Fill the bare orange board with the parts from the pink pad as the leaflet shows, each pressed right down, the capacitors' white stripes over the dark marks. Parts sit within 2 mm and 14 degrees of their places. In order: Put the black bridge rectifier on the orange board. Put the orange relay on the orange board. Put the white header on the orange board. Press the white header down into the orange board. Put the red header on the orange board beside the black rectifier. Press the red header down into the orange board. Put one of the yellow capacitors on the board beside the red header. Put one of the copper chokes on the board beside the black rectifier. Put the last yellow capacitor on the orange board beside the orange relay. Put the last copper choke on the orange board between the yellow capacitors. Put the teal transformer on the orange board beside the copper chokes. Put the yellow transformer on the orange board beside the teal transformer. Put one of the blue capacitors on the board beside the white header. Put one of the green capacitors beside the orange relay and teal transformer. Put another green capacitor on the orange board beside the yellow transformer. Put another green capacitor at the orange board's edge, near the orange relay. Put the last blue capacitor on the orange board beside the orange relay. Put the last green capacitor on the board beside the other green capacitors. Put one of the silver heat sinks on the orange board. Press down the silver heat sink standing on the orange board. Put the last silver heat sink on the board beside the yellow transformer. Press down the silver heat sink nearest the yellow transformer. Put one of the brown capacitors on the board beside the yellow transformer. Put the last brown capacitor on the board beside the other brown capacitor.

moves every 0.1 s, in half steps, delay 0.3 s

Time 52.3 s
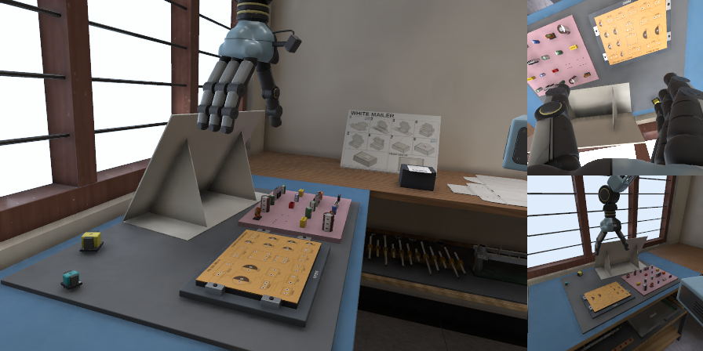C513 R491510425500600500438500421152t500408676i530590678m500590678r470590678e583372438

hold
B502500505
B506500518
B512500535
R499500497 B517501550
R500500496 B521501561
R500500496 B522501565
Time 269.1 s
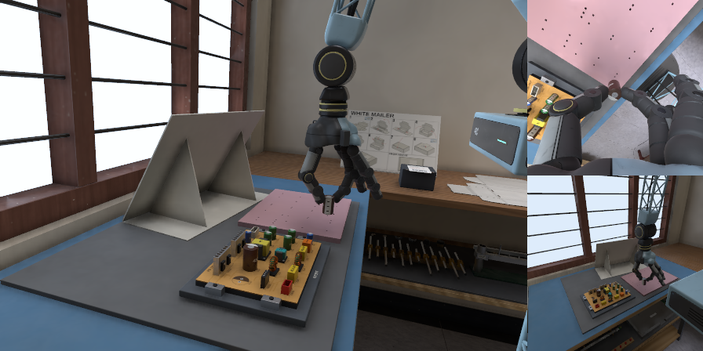C513 R538549442506600502595494532018t500478675i530602673m500519677r470604672e566371428

R455480437495416502500i500498501m500473488r500496502
R455492437495416502500
R458500436495416502500t500516494i500497501m500474489r500497501
R456500435497416503500
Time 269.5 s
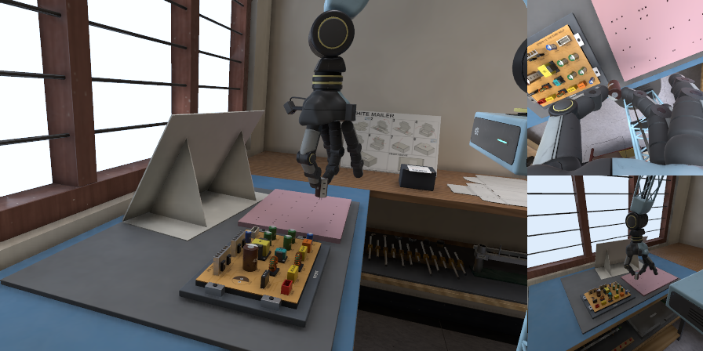C513 R530537430504600502564496577018t500477675i530597675m500519677r470599675e577364424

R456500435497416503500m500475489e479514513
R458500436497416503500r500499500
R457500438497418503500
R457500438498418504500
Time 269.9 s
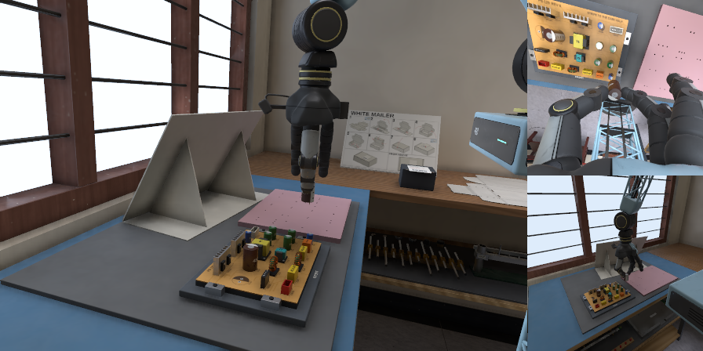C513 R521537417502600501509498600018t500477675i530594677m500519678r470596676e575365424

R458500436498418504500
R458500436498416504500
R457500438498416504500
R457502438500416504500e466526514
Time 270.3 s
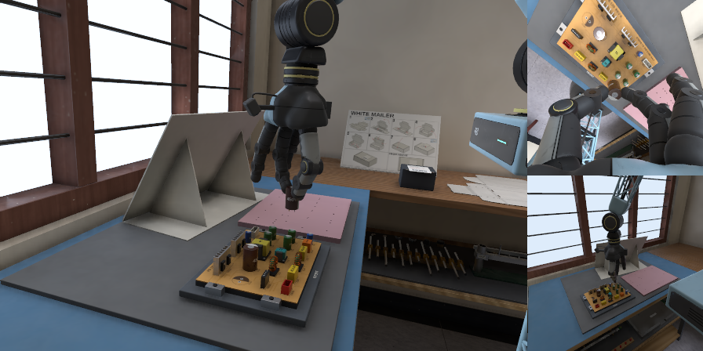C513 R512537404500600501451499587018t500477675i530594677m500519678r470595676e570369426

R458510436500418504500e458532512
R457520438502418505500e451538507
R458540441502420505500
R463558445503424503500
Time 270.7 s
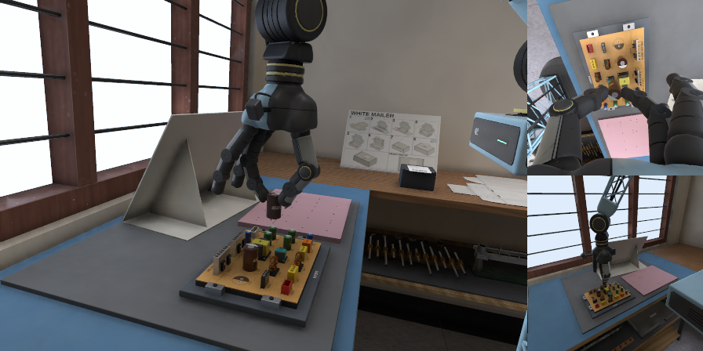C513 R503537391497600500410498544018t500477675i530594677m500519678r470595676e563373427

R471568457501442503500
R480566470501464503500
R493550486499484502500
R500530496
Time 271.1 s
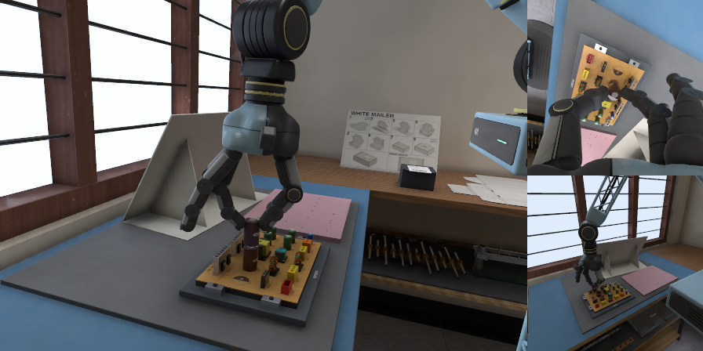C513 R495546379496600499401496490018t500477675i530594677m500519678r470595676e551383428

R501512503499500502500
R501504503
hold
hold
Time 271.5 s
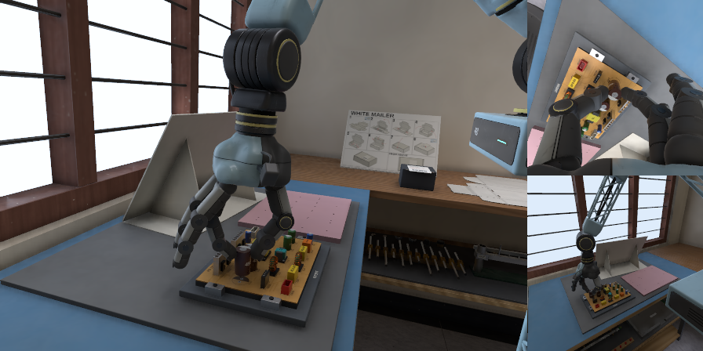C513 R493555376495600499402495479018t500477675i530594677m500519678r470595676e543391425

R500502500
R498504499
R498506499
R497504501
hold
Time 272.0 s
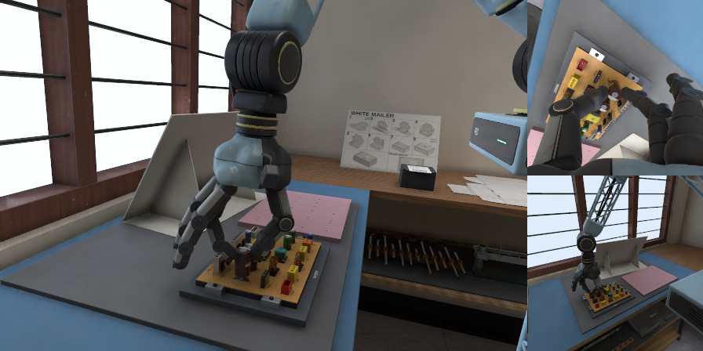C513 R493556376495600499402495479018t500477675i530594677m500519678r470595676e543391424

hold
hold
R499500502500498500500
R499502502500496500500
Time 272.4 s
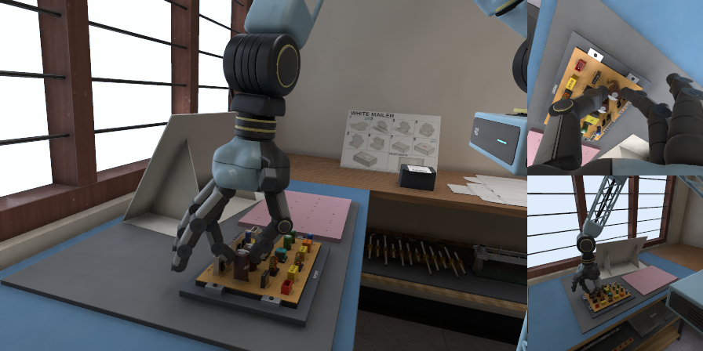C513 R493557376495600499402495479018t500477675i530594677m500519678r470595676e542392424

R499504502
R501504503
R499508502
R499512502
R500514500
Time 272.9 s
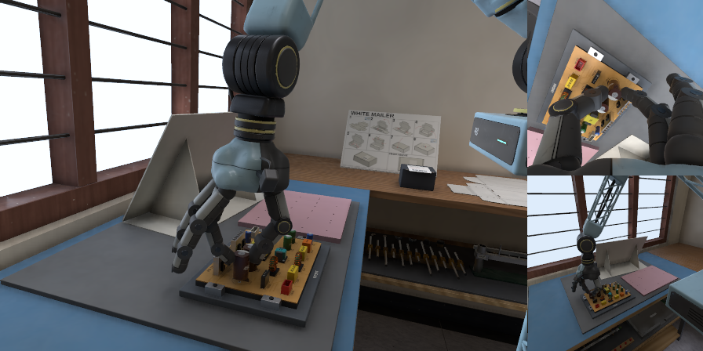C513 R493557376495600499403495477018t500477675i530594677m500519678r470595676e542392424

R500516500
R500518500
R500518500
Rt500516494m500473488
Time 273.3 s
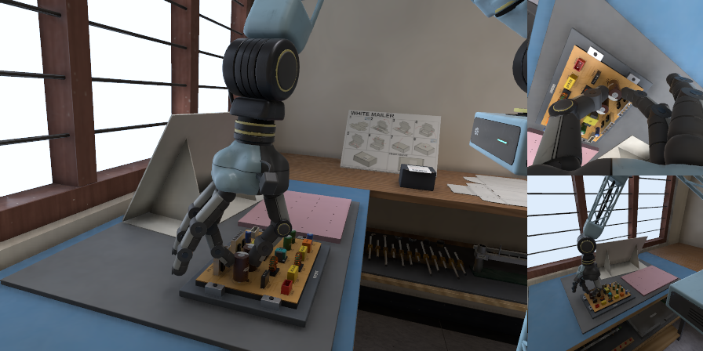C513 R493558377495600499403495477018t500478675i530594677m500519677r470595676e541393424

hold
R499512502t500518493m500472487
hold
Rm500471487
R499510502
R499504502
R499502502t500510497m500484494
Rt500501500m500499500
Rt500499500m500501500
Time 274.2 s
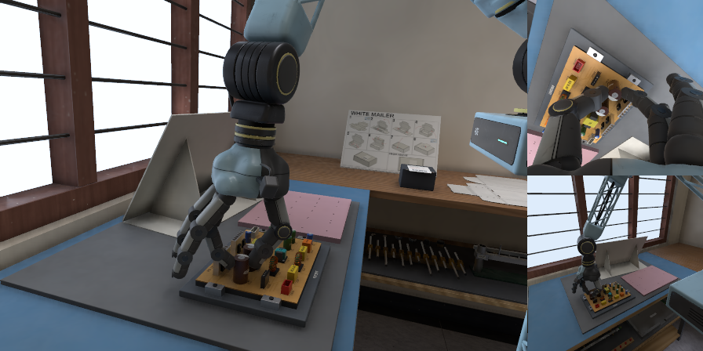C513 R493559376495600499403494477018t500478675i530594677m500519677r470595676e541394423

hold
Rt500499500
Rm500500499
Rt500496500i500502499m500505500r500502499
Rt500493500i500515492m500508500r500515492
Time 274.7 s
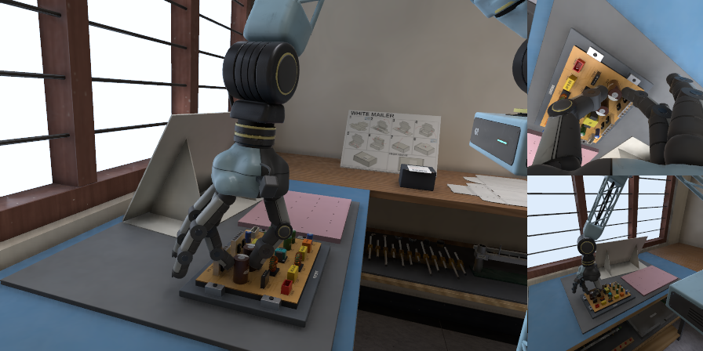C513 R493559377495600499403495477022t500476675i530594677m500521678r470595676e541394424

Rt500492500i500517491r500520489
Rt500496500i500517490m500504500r500520488
R502492501t500500501i500515489r500516489
R500478500i500513490r500510492
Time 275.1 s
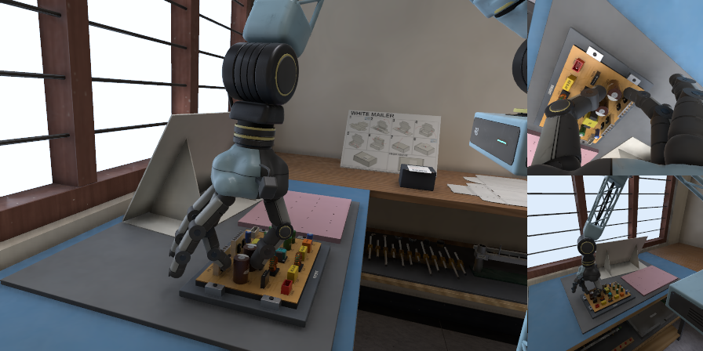C513 R492560377495600499403495477032t500471675i530602673m500526677r470603672e541394424

R507456505i500510492r500506495e525474524
R515432515r500503497
R532416536501500498500t500496500i500503498m500504501r500502498
R548410556502500496500t500492500m500507501
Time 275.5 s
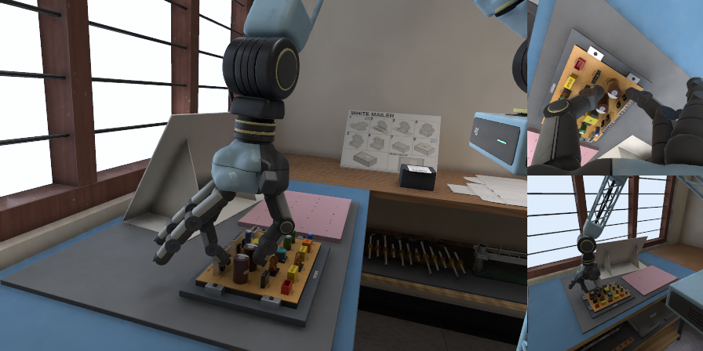C513 R493557377495600499403494477036t500469676i530620660m500529678r470622659e542392424

R563410571501500492500t500489500m500510501
R567412577501500492500t500488500m500511500
R558422568501500492500t500488500m500512500e587446551
R542442549t500487500m500512500e565464537
